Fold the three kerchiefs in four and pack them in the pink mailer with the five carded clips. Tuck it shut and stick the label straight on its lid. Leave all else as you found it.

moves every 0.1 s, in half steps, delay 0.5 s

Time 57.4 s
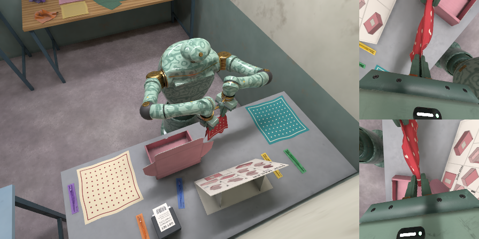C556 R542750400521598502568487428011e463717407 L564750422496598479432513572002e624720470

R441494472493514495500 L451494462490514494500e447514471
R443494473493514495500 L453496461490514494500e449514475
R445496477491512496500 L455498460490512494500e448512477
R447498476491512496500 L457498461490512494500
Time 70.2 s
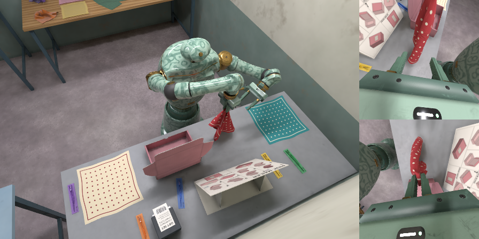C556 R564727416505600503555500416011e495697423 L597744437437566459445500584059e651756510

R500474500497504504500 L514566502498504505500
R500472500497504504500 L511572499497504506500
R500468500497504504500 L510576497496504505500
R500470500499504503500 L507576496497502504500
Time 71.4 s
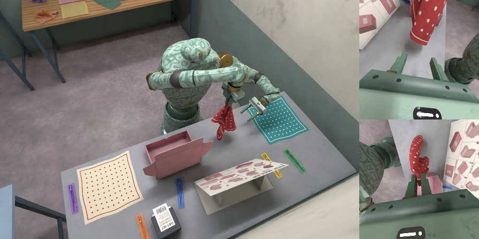C556 R565715416500600500548500412011e502689435 L606776439428557461452500588059e646777525

hold
hold
hold
hold
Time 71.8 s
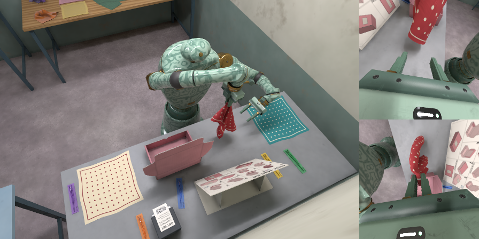C556 R565715416500600500548500412011e502690435 L606776439428557461452500588059e646777525

hold
hold
hold
hold
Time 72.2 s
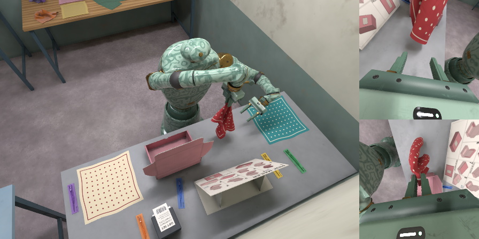C556 R565715416500600500548500412011e502690435 L606776439428558461452500588059e646777525

hold
hold
hold
hold
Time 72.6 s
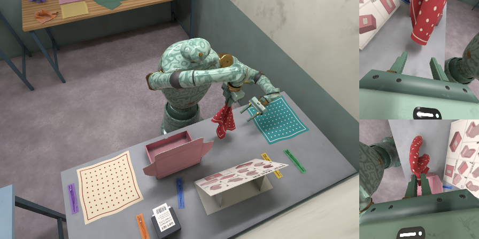C556 R565715416500600500548500412011e502690435 L606776439428558461452500588059e646777525

hold
hold
hold
hold
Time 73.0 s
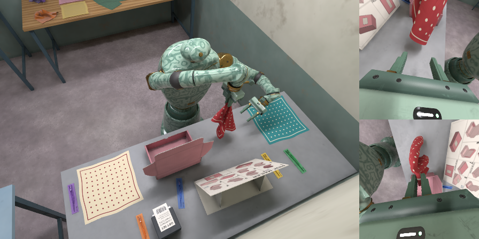C556 R565715416500600500548500412011e502690435 L606776439428558461452500588059e646777525

hold
hold
hold
hold
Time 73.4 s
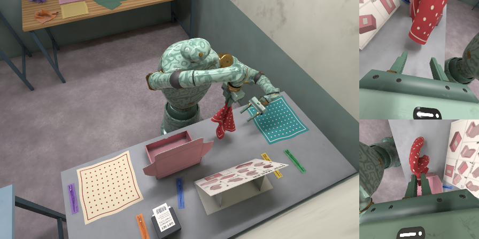C556 R565715416500600500548500412011e502690435 L606776439428558461452500588059e646777525

hold
R498498501
R498492501496496497500 L495498503498504505500
R496484502495492496500 L489496506495506512500
